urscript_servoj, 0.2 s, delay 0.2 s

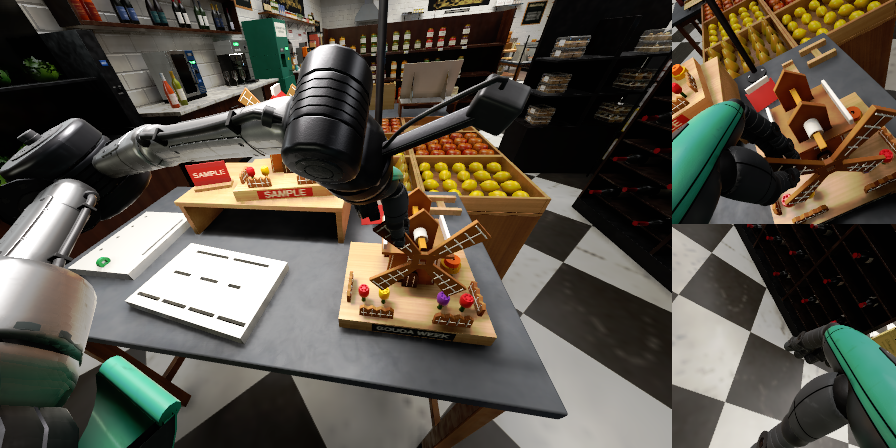R joints 84 135 -44 132 97 -80 43, 278 -487 293, 1 0 -100, 78 -62 1, 96, tips 15 -12 123, 21 106 124, 4 106 125, -13 107 122, -28 104 102. L joints 111 51 -77 137 71 -93 104, 412 72 230, 7 -26 -96, -97 -26 0, 1, tips 15 -37 124, 23 -54 125, 6 -54 125, -10 -43 56, -22 -41 51. Torso joints 210. Base. Head 25 30. Camera 155 38 451, 70 37 -62, 42 -91 -7
servoj([1.4725, 2.3636, -0.7736, 2.3037, 1.6933, -1.3889, 0.7501]) # right
rq_move(0) # right
set_thumb([0.015, -0.012, 0.123]) # right
set_index([0.021, 0.106, 0.124]) # right
set_middle([0.004, 0.106, 0.125]) # right
set_ring([-0.013, 0.107, 0.122]) # right
set_little([-0.028, 0.104, 0.102]) # right
servoj([1.9356, 0.8949, -1.3500, 2.3958, 1.2451, -1.6216, 1.8183]) # left
rq_move(251) # left
set_thumb([0.015, -0.037, 0.124]) # left
set_index([0.023, -0.054, 0.125]) # left
set_middle([0.006, -0.054, 0.125]) # left
set_ring([-0.010, -0.043, 0.056]) # left
set_little([-0.022, -0.041, 0.051]) # left
set_torso([0.210])
set_base([0.000, 0.000, 0.0000])
set_head([0.4346, 0.5172])

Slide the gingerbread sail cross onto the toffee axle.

servoj([1.4719, 2.3633, -0.7749, 2.3046, 1.6921, -1.3879, 0.7513]) # right
servoj([1.9218, 0.9064, -1.3537, 2.4103, 1.1969, -1.5972, 1.8205]) # left
rq_move(255) # left
set_thumb([0.017, -0.054, 0.118]) # left
set_index([0.022, -0.045, 0.123]) # left
set_middle([0.005, -0.047, 0.122]) # left
set_ring([-0.011, -0.042, 0.056]) # left
set_little([-0.021, -0.041, 0.052]) # left
set_base([0.000, 0.000, -0.0001])
